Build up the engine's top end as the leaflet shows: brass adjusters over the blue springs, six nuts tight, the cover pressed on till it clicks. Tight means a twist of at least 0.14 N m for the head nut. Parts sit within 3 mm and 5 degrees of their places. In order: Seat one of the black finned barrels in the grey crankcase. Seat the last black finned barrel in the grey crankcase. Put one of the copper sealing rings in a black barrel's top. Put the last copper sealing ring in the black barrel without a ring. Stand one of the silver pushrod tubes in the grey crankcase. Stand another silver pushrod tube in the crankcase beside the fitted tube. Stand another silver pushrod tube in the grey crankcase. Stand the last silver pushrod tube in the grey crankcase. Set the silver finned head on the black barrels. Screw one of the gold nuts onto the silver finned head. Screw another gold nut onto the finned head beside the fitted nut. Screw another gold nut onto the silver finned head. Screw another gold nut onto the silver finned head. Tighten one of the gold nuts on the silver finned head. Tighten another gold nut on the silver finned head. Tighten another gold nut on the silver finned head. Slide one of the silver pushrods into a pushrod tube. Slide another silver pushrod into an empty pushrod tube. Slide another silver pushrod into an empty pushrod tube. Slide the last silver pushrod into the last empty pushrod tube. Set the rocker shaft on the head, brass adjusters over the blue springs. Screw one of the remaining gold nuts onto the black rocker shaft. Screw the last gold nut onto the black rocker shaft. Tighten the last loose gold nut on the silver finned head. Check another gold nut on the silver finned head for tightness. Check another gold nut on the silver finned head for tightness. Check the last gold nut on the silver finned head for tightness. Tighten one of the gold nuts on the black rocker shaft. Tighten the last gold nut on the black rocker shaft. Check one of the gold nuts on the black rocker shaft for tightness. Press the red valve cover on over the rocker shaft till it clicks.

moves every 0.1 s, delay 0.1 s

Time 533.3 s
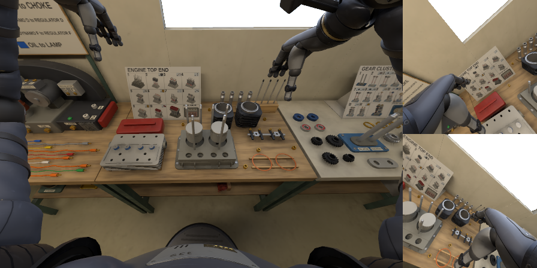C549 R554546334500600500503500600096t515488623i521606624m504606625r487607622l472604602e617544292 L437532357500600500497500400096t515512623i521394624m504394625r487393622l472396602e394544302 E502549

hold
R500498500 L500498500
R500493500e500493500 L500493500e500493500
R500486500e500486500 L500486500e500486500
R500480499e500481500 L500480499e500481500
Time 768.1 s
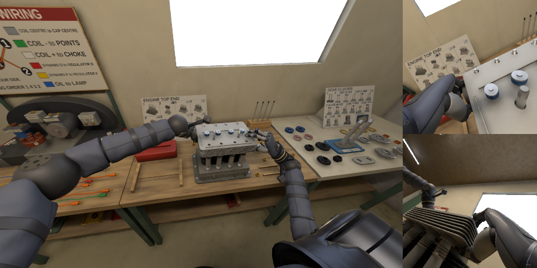C539 R555601367416511554488401500040t515512624i523567624m505566623r490543556l478541551e581631269 L494608374526596512513509401000t515462621i516439622m507455562r490457556l478458550e424560289 E477539

Rt500499500i500499500m500499500 Lt500499500i500501500
Rt500498500i500501500m500501500 Lt500501500i500499500
Rt501498500i500502500m500502500 Lt501503500i501499500
Rt501498499i500504500m500504500 Lt501503500i501499500
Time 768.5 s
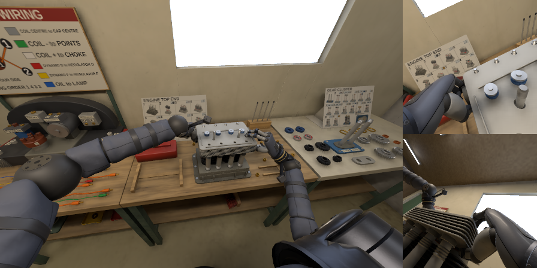C539 R555600367416511553487401500044t515509624i523568625m505567623r490543556l478541551e582631269 L495608374526596512513509401003t514464622i515436623m507455562r490457556l478458550e424560290 E477539

Rt500496500i500509501m500509501r500499502l500499501 Lt500514501i500492501m500501503r500501502l500501501
Rt500501500i500510501m501511502r500496504l500498505 Lt500527502i499478502m500501507r500503503l501502505
Rt500504500r500499505 Lt501532501i500471502m500502507r500502506l500501504
Rt500506500i500502500m501503501r500499503 Lt502527500i501473500m500500506r500501504l501502504
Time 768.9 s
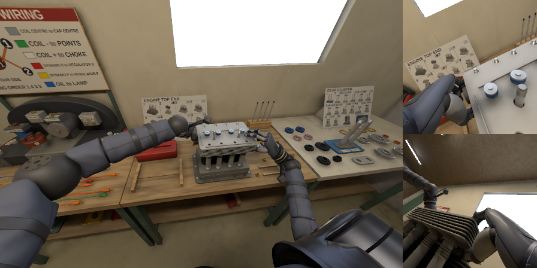C539 R554601367416512553486401500054t515508624i523578625m505577624r490541558l478540553e582631269 L495608374527596512513509401022t514478623i515426624m507456566r490459558l478459552e424560290 E477539

Rt500504500m500501500r500501504l501500502 Lt502518499i502482499m499500505l501501504
Lt501504500i501499500m499499504r500500505l501501504
Rr500501503l500500502 Lt500494501i500507501l500500503
Rt499502500i501500500r500500502l500500502 Lt500492501i499514501m500500501
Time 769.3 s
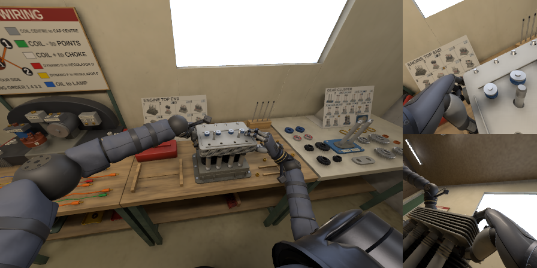C539 R554601366416512552486401501053t516512624i523580625m506580625r490541563l479539557e582631269 L495608374526596513513509401061t515505623i516399624m506457573r490460563l479461558e424560290 E477539

Lt500492501i500508501
Rr500499501l501500501 Lt500494501i500507501
Rr500499501l501500501 Lt501488501i501511501m500500499r500500499
Rt499502501 Lt502474498i503526498m500500497r500500497l501500498
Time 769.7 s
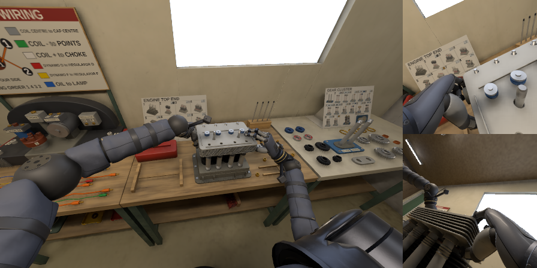C539 R554601366416513552486401501053t515512624i524580625m506580625r490541565l479539559e582631269 L495608374526596513513509401047t514495624i514410625m506457574r490460566l478461559e424560290 E477539

R504498498l500500501 L497499499t503462492i504538492
R511497494t499503500 L491498499t502473493i503527493m500500497r500500497l501499497
R517496491 L487495498t501484495i502517495m500500497r500500497
R519495489 L484488497t499498501i500505500m500500497r500500497l501500498
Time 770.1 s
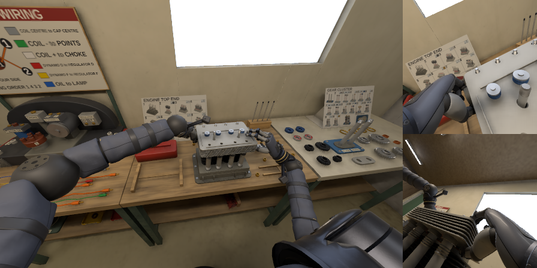C539 R556601365416512553486401501053t515512625i524580625m506580625r490540566l479539560e583630268 L493608374526596512513509401001t517464620i517439622m506457571r490460563l479461557e423560289 E477539

R519493488t500504500 L487477495t500518505i499486504m500500497r500500497l500500498
R520492488 L489469495t499519505i498483505m500500503r500500502l500500502
R521487488t501504500e507498496 L491460495t499522503i498479503r500501504e491476496
R519484489t501500500e510496494 L493466496t500520501i499480501
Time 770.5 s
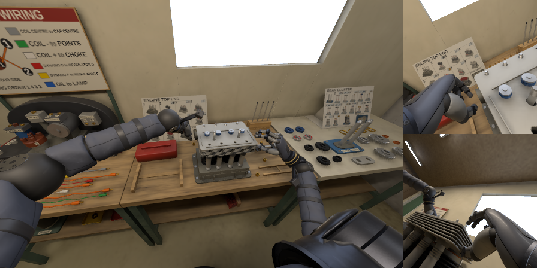C539 R565599361416512553486401501050t514514625i524580625m506580625r490540566l479539560e588629265 L488600373527596513513510401013t516473624i516433625m506457568r490460561l479460555e418556288 E477539

R510490494t501498500e509496495 L496482498t500514500m500500502r500500502l500500502
Re503499498 Lm500500503
Lr500499501
L499500500r500499501l500501501
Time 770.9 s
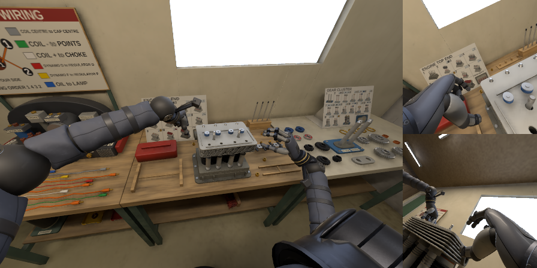C539 R570594358416513553486401501051t515514625i524580625m506580625r490540566l479539560e591628264 L486590372526596513513509401041t515492625i515414626m506457573r490461565l479460559e416551287 E477539

R502499499 L489497491500500501500
R506497496 L473494479499501502500
R509495494 L461491471499502502500
R511494494 L457491467499502503500e458491473
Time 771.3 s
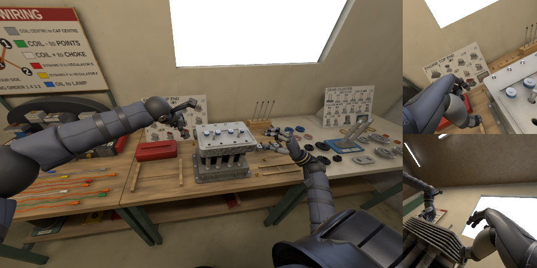C539 R571594358416512552486401501051t515514625i524580625m506580625r490540566l479539560e591627263 L480589368525596512512509401042t515493625i515413626m506457574r490460566l478461560e409550284 E477539

R514493493 L457491467498502503500e460489470
R518493492i500501500 L457491467498502503500
R519491492 L457491467498502503500
R519490492t500498500i500502500m500501501 L457491467498502503500
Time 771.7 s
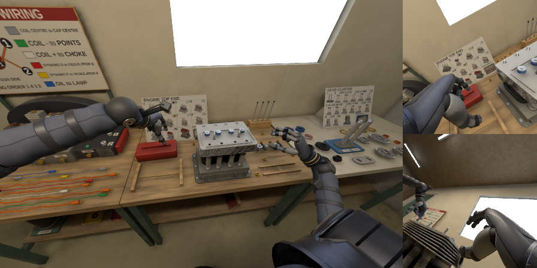C539 R577591355416512553486401501052t515513625i524580625m506580625r490540566l479539560e594626262 L462585354521597510509508401042t515493625i515413626m506457574r490460566l478461560e392546271 E477539

R517489493 L456491467498502503500e470493462
R516489495m500502500 L456491467498502504500
R513489497t500498500i500502500 L457491467498502504500
R511490498 L457491467498502503500
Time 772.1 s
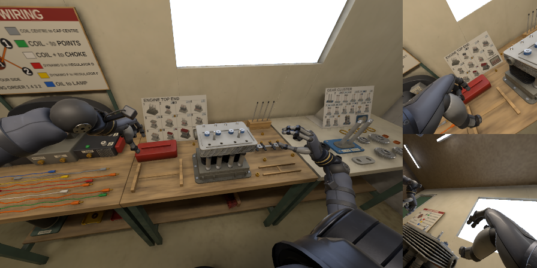C539 R585587352416513552486401501055t515512625i524582625m506582626r490540566l479539560e599623261 L443582340517598508506507400042t515493625i515413626m506457574r490460566l478461560e379545255 E477539

R508490499t500498500i500502500m500502500 L457491467498502503500
R507491500t500498500 L457490467498501503500
R507491500t500497500i500502500m500503500 L457491467498501503500e487498455
R507491500t500498500m500502500 L457491468498502503500
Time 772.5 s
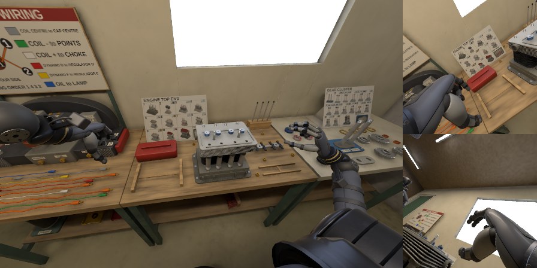C539 R589583352416512552486401501059t515510625i524584625m506584625r490540566l479539560e601621262 L424578325512599506504505400042t515493625i515413626m506457574r490460566l478461560e370546235 E477539

R507491500t500497500i500503500m500503500 L458490468498502503500
R507492501 L457491467498502503500
R507492501t500497500i500503500m500502500 L457491467498502503500
R507491500m500502500 L457491468498501503500
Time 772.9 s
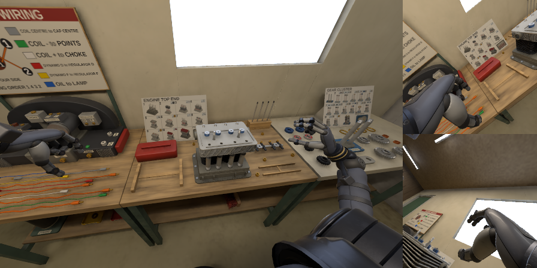C539 R592579352416512552486401501065t515507625i524587626m506587625r490540566l479539560e604619263 L405574311508600503501503400042t515493625i515413626m506457574r490460566l478461560e366547215 E477539

R507491500t500498500i499502500m500502500 L457491468498501504500
R507492500t500498500i499502500m500503500 L457491468499502504500
R507492500t500498500i500502500 L459491469499502503500
R506492500 L461492471498501502500
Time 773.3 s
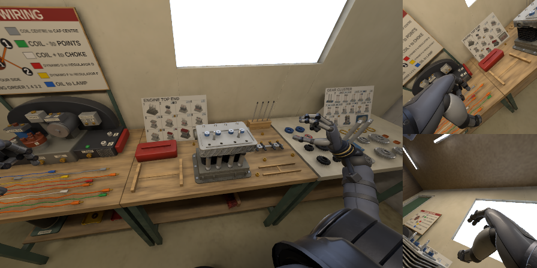C539 R595575352416512552486401501070t515504625i523589626m506589625r490540566l479539560e606617264 L387570297503600502499502400042t515493625i515413626m506457574r490460566l478461560e366550199 E477539

R504495500 L474494480498501502500
L489497492
hold
hold
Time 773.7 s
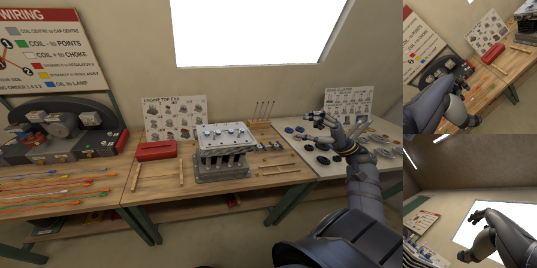C539 R597573352416512552486401501072t515503625i524591626m506591625r490540566l479539560e607616265 L375567288500600500497500400042t515493625i515413626m506457574r490460566l478461560e368551192 E477539

hold
hold
L500501500
L500501501
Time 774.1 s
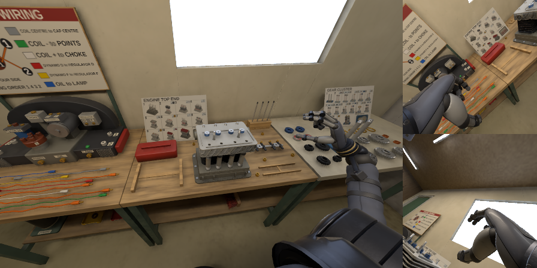C539 R597573352416512553486401501072t515503625i524591626m506591625r490540566l479539560e607616265 L375567288500600499497499400042t515493625i515413626m506457574r490460566l478461560e368551192 E477539

L500501501
hold
hold
hold
B500500497
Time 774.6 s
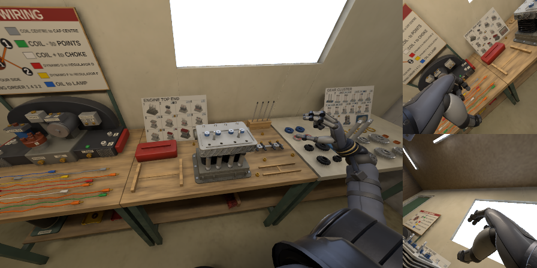C539 R597573352416512553486401501072t515503625i524591626m506591625r490540566l479539560e607616265 L375568288500600499497499400042t515493625i515413626m506457574r490460566l478461560e368551192 E477539

B500500490
B500500480
L501500501 B500500471
R501500500 B500500462
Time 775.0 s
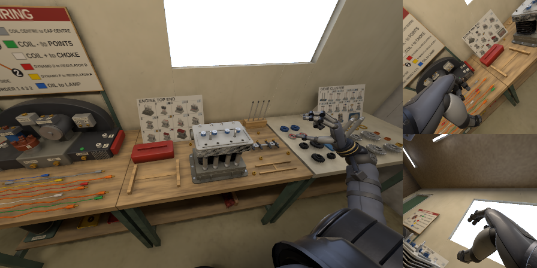C539 R597573352416512552486401501072t515503625i524591626m506591625r490540566l479539560e607616266 L375568288500600499497499400042t515493625i515413626m506457574r490460566l478461560e368551190 E477539

B500500454
R501500499 B500500447
L501499501 B500500440
B500500434
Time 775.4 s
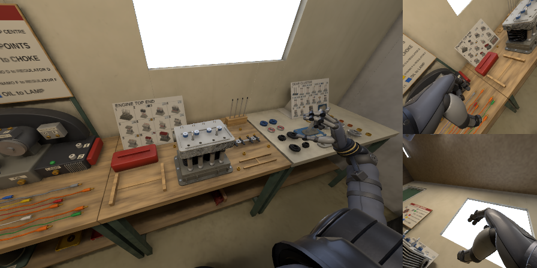C539 R597573352416512553486401501072t515503625i524591626m506591625r490540566l479539560e606616267 L375568289500600499497499400042t515493625i515413626m506457574r490460566l478461560e368551189 E477539

R501500500 B500500429
L500500500 B500500425
B500500421
B500500419
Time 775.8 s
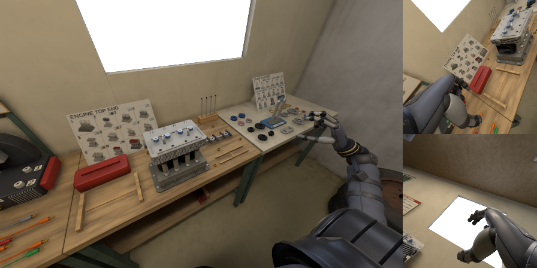C539 R598573352416512552486401501072t515503625i524591626m506591625r490540566l479539560e606616268 L375568289500600499497499400042t515493625i515413626m506457574r490460566l478461560e369551188 E477539

B500500418
B500500418
B500500419
B500500421
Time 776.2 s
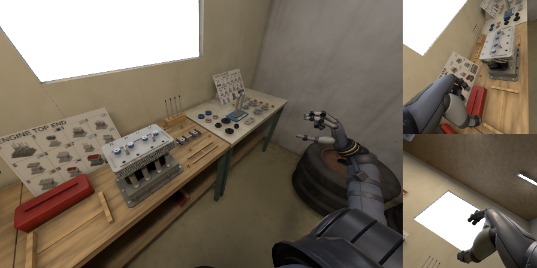C539 R598573352416512552486401501072t515503625i524591626m506591625r490540566l479539560e606616268 L375568289500600499497499400042t515493625i515413626m506457574r490460566l478461560e368551188 E477539

B500500424
B500500428
B500500433
B500500439
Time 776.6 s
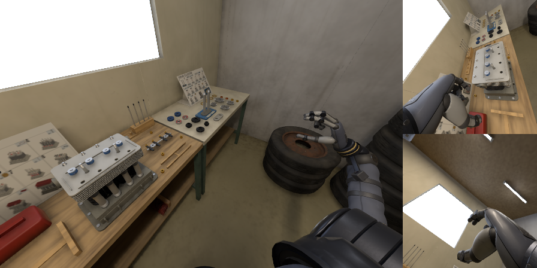C539 R598573352416512553486401501072t515503625i524591626m506591625r490540566l479539560e606616267 L375568289500600499497499400042t515493625i515413626m506457574r490460566l478461560e368551189 E477539

B500500446
B500500454
R499500500 B500500462
L499500499 B500500471
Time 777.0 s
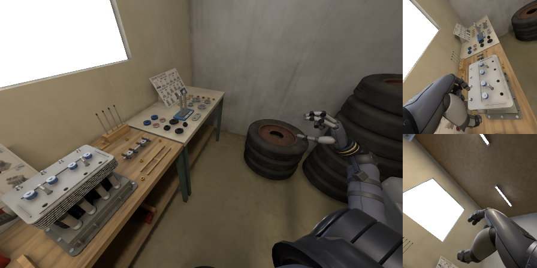C539 R597573352416512553486401501072t515503625i524591626m506591625r490540566l479539560e606616266 L375568289500600499497499400042t515493625i515413626m506457574r490460566l478461560e368551190 E477539

B500500479
R499499500 B500500489
R498499501 L499500499 B503500496
B514500500
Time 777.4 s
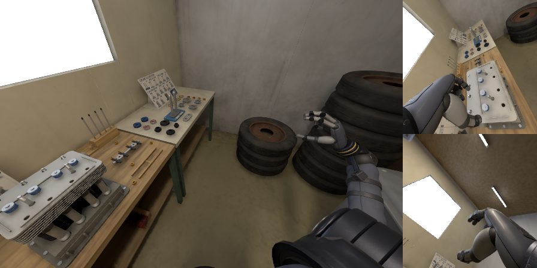C539 R597573352416512553486401501072t515503625i524591626m506591625r490540566l479539560e607616265 L375568289500600499497499400042t515493625i515413626m506457574r490460566l478461560e368551192 E477539

B529500501
B543500501
R498503506 L498503506 B552500500
B555500500
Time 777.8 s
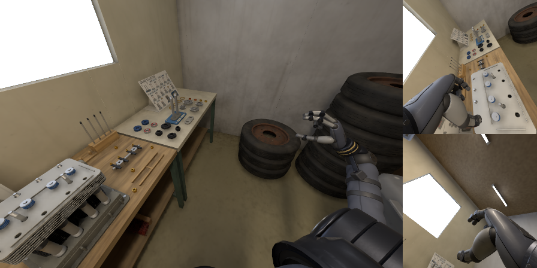C539 R597573352416512553486401501072t515503625i524591626m506591625r490540566l479539560e608616263 L375568289500600500497500400042t515493625i515413626m506457574r490460566l478461560e369551190 E477539

B553500500
B546500500
B534500500
B518500500
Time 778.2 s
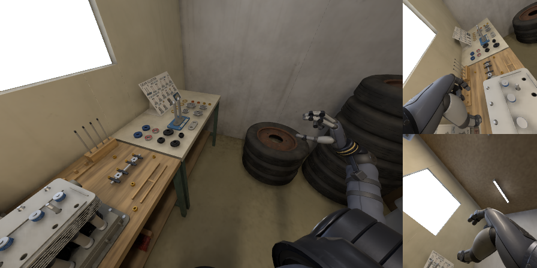C539 R597573352416513552486401501072t515503625i524591626m506591625r490540566l479539560e608616262 L375568288500600499497499400042t515493625i515413626m506457574r490460566l478461560e369551190 E477539

B505500503
B499500511
B499500523
B500500534
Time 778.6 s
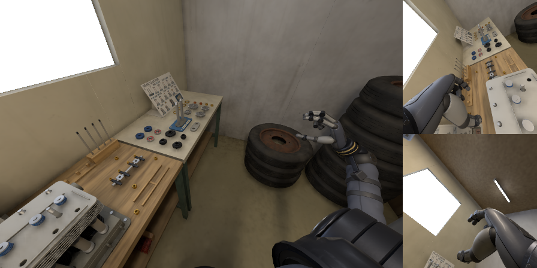C539 R597573352416512553486401500072t515503625i524591626m506591625r490540566l479539560e607616265 L375567289500600499497499400042t515493625i515413626m506457574r490460566l478461560e367551194 E477539

R497500503 L498502502 B500500544
R498500502 L498501500 B500500554
R499499499 B500500562
L500499497 B500500568
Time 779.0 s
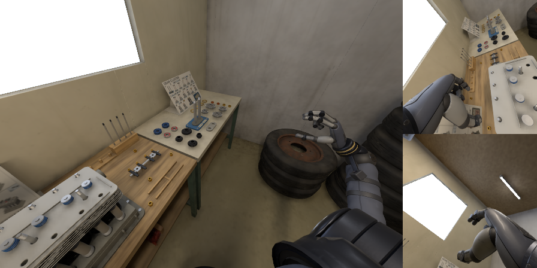C539 R597573352416512552486401501072t515503625i524591626m506591625r490540566l479539560e608616262 L375568288500600499497499400042t515493625i515413626m506457574r490460566l478461560e367551195 E477539

B500500573
B500500577
B500500579
L500500499 B500500580
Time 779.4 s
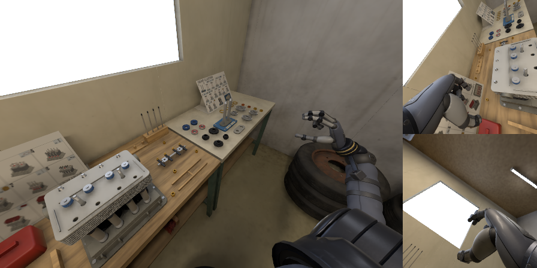C539 R597573352416512552486401501072t515503625i524591626m506591625r490540566l479539560e608616262 L375568288500600499497499400042t515493625i515413626m506457574r490460566l478461560e367551195 E477539

B500500578
R500500500 B500500575
B500500570
B500500564
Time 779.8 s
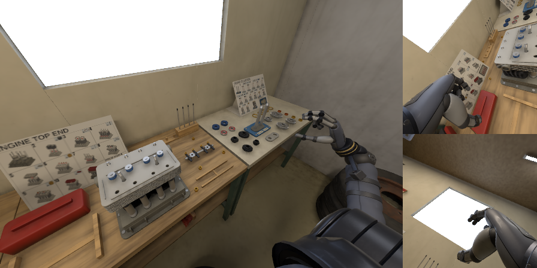C539 R597573352416512552486401501072t515503625i524591626m506591625r490540566l479539560e608616262 L375568288500600499497499400042t515493625i515413626m506457574r490460566l478461560e367551195 E477539

B500500556
B500500547
R501500499 B500500537
L501500501 B500500526
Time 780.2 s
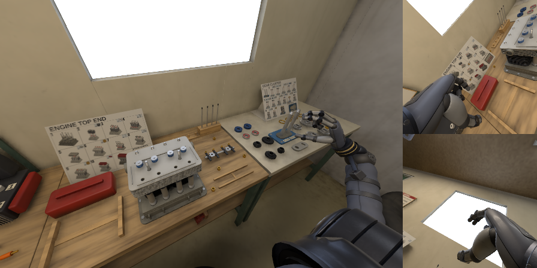C539 R597573352416512552486401501072t515503625i524591626m506591625r490540566l479539560e608616264 L375568288500600500497500400042t515493625i515413626m506457574r490460566l478461560e368551193 E477539

B500500515
R502500499 L501499502
hold
R501500500
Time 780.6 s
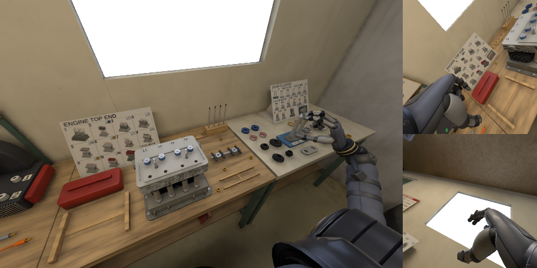C539 R597573352416512553486401501072t515503625i524591626m506591625r490540566l479539560e607616265 L375568288500600499497499400042t515493625i515413626m506457574r490460566l478461560e368551192 E477539

hold
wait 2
Rt500498500i499502500m500497499
Rt500494500i497506500m499479493
Rt500489499i494511499m499462477
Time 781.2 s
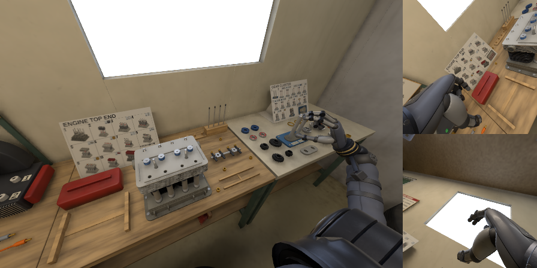C539 R597573352416512553486401501072t515503625i524591626m506591625r490540566l479539560e607616265 L375568288500600499497499400042t515493625i515413626m506457574r490460566l478461560e368551192 E477539

Rt500488498i493512498m500461462
Rt501491498m500477463
Rt500495499m501492479
Ri499501500m501498492
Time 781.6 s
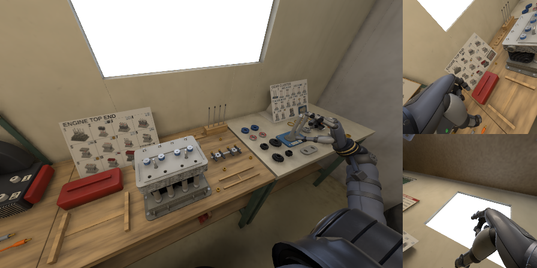C539 R597573352416512553486401501070t515490623i516605624m505545586r490540566l479539560e607616265 L375568289500600499497499400042t515493625i515413626m506457574r490460566l478461560e368551192 E477539

Rm501499494
Rm500500495
hold
R499498501
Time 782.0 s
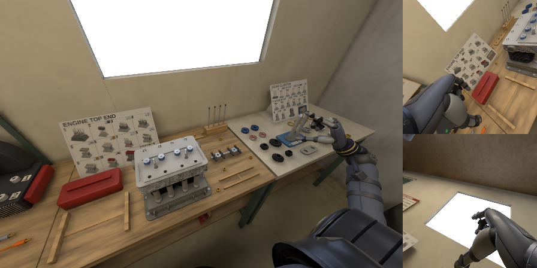C539 R597573352416512553486401501072t515488623i515606624m506543575r490540566l479539560e607616265 L375568288500600499497499400042t515493625i515413626m506457574r490460566l478461560e368551192 E477539

R498495503501501501500
R495490506503502502500e502498501
R492486509505503502500e504496501
R489481512505504502500e505495503
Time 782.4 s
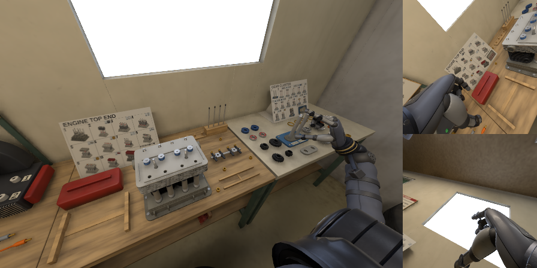C539 R596571353416510554487401499072t515488623i515606624m506544574r490540566l479539560e607615265 L375568288500600499497499400042t515493625i515413626m506457574r490460566l478461560e368551192 E477539

R486478514505504504500e505495504
R483475516506505505500e506493505
R481474518505506506500e506492505
R478474520504507506500e506492506
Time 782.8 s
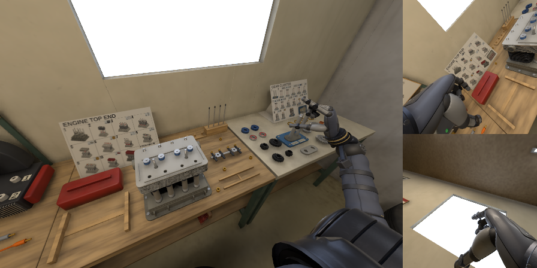C539 R590561360419501559492401491072t515488623i515606624m506544574r490540566l479539560e610612267 L375568288500600499497499400042t515493625i515413626m506457574r490460566l478461560e368551192 E477539

R475476521502507506500e507491507
R471479522499508506500e508490507
R468484524496508506500e508489507
R465492524492508504500e508488507
